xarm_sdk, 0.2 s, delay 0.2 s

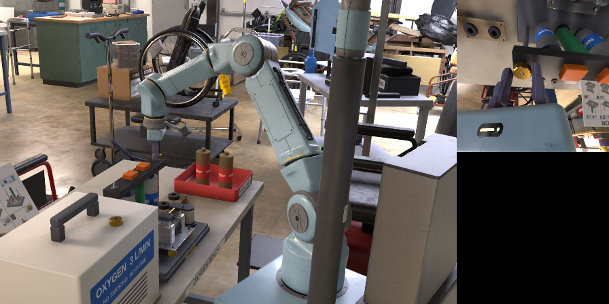R 614 -16 243, 0 1 -100, -65 76 1, 34. Base. Camera -419 925 735, 59 -74 -32, -77 -64 4
arm.set_servo_cartesian([613.8, -16.4, 242.8, 179.6, 0.0, -139.7])
arm.set_gripper_position(400)
base.move(0.0, 0.0, 0.0)

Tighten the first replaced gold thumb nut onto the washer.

arm.set_servo_cartesian([607.4, -29.0, 243.2, 179.7, 0.3, -90.8])
